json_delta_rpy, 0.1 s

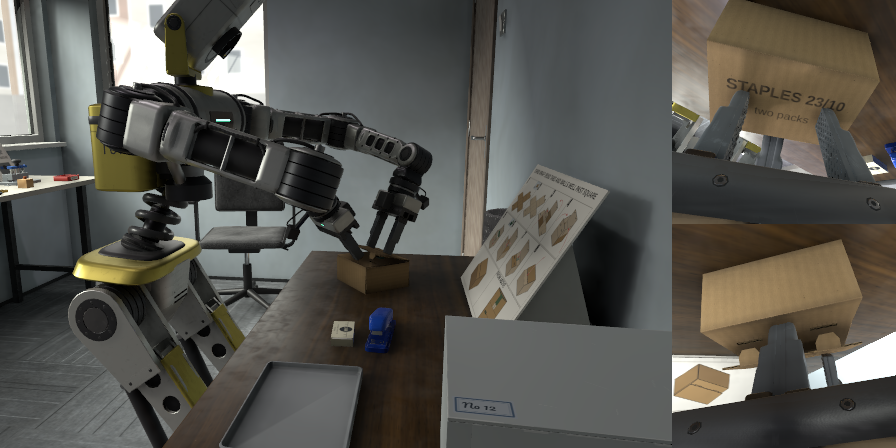R 362 112 74, 47 37 -80, -62 79 0, 0. L 411 149 84, -34 -26 -90, 62 -79 0, 57. Base. Camera 496 -993 363, -16 97 -20, 99 16 0

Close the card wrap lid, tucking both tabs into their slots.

{}
